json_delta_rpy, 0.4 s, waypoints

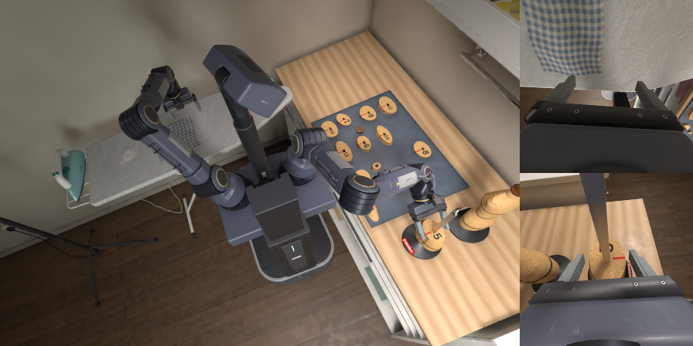R -363 -488 147, -77 -2 -64, -3 100 0, 81. L 441 221 302, 0 0 -100, 0 -100 0, 110. Base. Camera -507 -2 1260, 48 1 -87, -31 -93 -19

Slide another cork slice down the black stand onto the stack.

{"right": {"position": {"x": 82.8, "y": 1.2, "z": 4.9}, "rotation": {"roll": 1.4, "pitch": -0.4, "yaw": 0.0}, "grip": 0.66}, "left": {"position": {"x": 0.1, "y": 0.0, "z": 0.0}}}
